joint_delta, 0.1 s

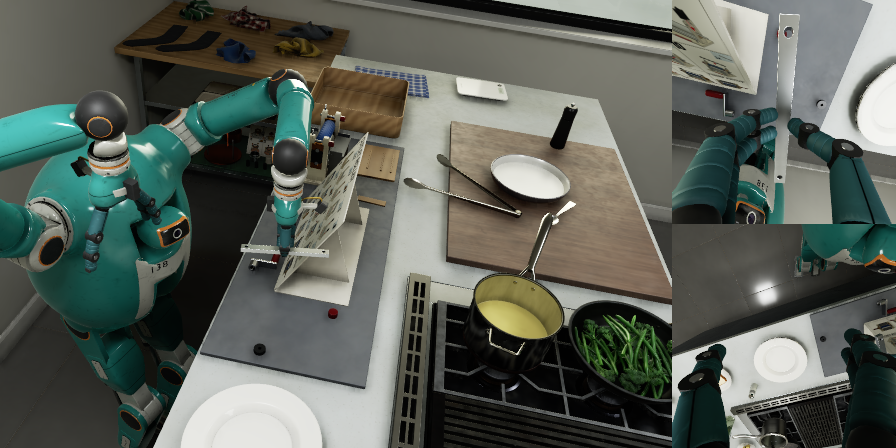R joints 4 143 42 93 -31 108 127, 277 -265 405, 0 1 -100, 0 100 1, 126, tips 0 -75 146, 12 74 147, -12 74 147. L joints 128 44 -92 87 -56 87 1, 436 35 234, 1 0 -100, 44 -90 0, 10, tips 0 13 144, 12 -14 146, -12 -15 146. Torso joints 485. Base. Camera 870 -828 1078, -27 73 -62, 90 42 10

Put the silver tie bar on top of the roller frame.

R502500500500500501501500 L544592497622539500594490t500477488i500520491m500518492 B500500500
